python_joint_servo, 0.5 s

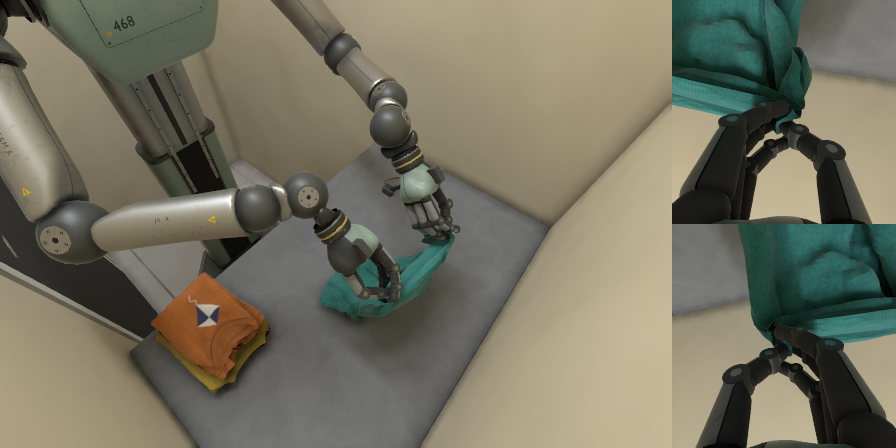R joints 40 18 -57 89 -12 -64 -14, 702 -14 231, 74 9 -66, 0 99 13, 0, tips 0 -3 143, 23 -1 144, 0 13 150, -23 -6 144. L joints 27 28 -33 96 -24 -57 -24, 708 170 237, 75 -7 -66, 1 99 -11, 0, tips 0 4 144, 23 -4 145, 0 -14 149, -23 4 144. Torso joints 905. Base. Camera 796 -245 785, -39 41 -82, 74 67 -2
right.servo_j([0.703, 0.310, -1.002, 1.546, -0.203, -1.125, -0.251])
right.gripper.move(0.000)
right.move_thumb(0.000, -0.003, 0.143)
right.move_index(0.023, -0.001, 0.144)
right.move_middle(0.000, 0.013, 0.150)
right.move_ring(-0.023, -0.006, 0.144)
left.servo_j([0.469, 0.488, -0.574, 1.680, -0.412, -0.999, -0.413])
left.gripper.move(0.000)
left.move_thumb(0.000, 0.004, 0.144)
left.move_index(0.023, -0.004, 0.145)
left.move_middle(0.000, -0.014, 0.149)
left.move_ring(-0.023, 0.004, 0.144)
torso.move(0.905)
base.move(0.000, 0.000, 0.000)

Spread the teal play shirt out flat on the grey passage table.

right.servo_j([0.716, 0.334, -0.993, 1.659, -0.198, -1.209, -0.247])
right.move_thumb(0.000, 0.007, 0.138)
right.move_middle(0.000, -0.005, 0.143)
right.move_ring(-0.023, -0.006, 0.143)
left.servo_j([0.461, 0.504, -0.532, 1.795, -0.452, -1.070, -0.384])
left.move_thumb(0.000, -0.006, 0.139)
left.move_index(0.023, -0.003, 0.144)
left.move_middle(0.000, 0.002, 0.144)
